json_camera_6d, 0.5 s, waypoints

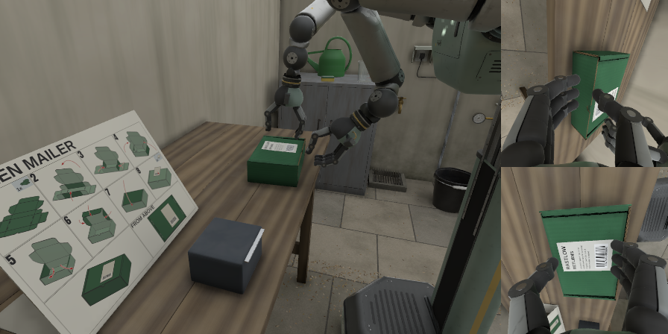R 111 -127 1046, -11 89 44, 96 20 -17, 84, tips 0 -51 145, 23 48 147, 0 51 147, -23 50 147. L 197 -37 938, -68 57 46, -70 -70 -15, 20, tips 0 21 146, 23 -16 146, 0 -16 146, -23 -16 147. Base. Camera 460, -1 -90 -43
{"right": {"position": [0.111, -0.127, 1.046], "rotation": [0.238, -0.410, 0.881, 0.965, 0.203, -0.167], "gripper": 0.084, "thumb": [0.000, -0.051, 0.145], "index": [0.023, 0.048, 0.147], "middle": [0.000, 0.051, 0.147], "ring": [-0.023, 0.050, 0.147]}, "left": {"position": [0.197, -0.037, 0.938], "rotation": [-0.239, 0.419, -0.876, -0.696, -0.703, -0.147], "gripper": 0.020, "thumb": [0.000, 0.021, 0.146], "index": [0.023, -0.016, 0.146], "middle": [0.000, -0.016, 0.146], "ring": [-0.023, -0.016, 0.147]}, "base": [0.000, 0.000, 0.000]}

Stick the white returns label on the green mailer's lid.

{"right": {"position": [0.111, -0.217, 1.096], "rotation": [0.237, -0.413, 0.879, 0.963, 0.218, -0.158], "gripper": 0.083, "thumb": [0.000, -0.051, 0.145], "index": [0.023, 0.050, 0.147], "middle": [0.000, 0.050, 0.147], "ring": [-0.023, 0.049, 0.147]}, "left": {"position": [0.177, -0.057, 0.861], "rotation": [-0.232, 0.417, -0.879, -0.806, -0.588, -0.066], "gripper": 0.041, "thumb": [0.000, 0.032, 0.145], "index": [0.023, -0.030, 0.146], "middle": [0.000, -0.030, 0.146], "ring": [-0.023, -0.030, 0.147]}, "base": [0.000, 0.000, 0.000]}
